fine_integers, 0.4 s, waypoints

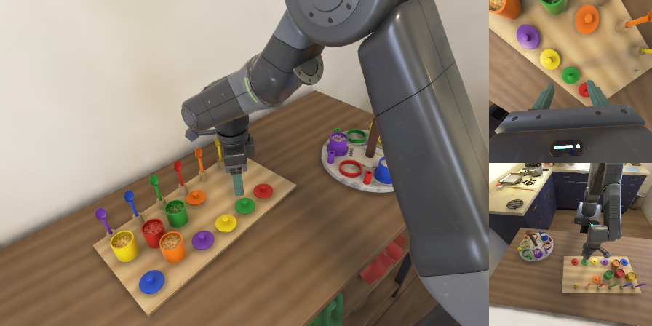R 603 64 112, 0 -1 -100, 89 -45 0, 65. Base. Camera 99 313 631, 68 -36 -64, -52 -85 -7
60274,6399,11191,26720,16431,-86,6466,0,0,0

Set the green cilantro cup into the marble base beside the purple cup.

65640,21193,10005,26694,16570,-43,6466,-12,5,0
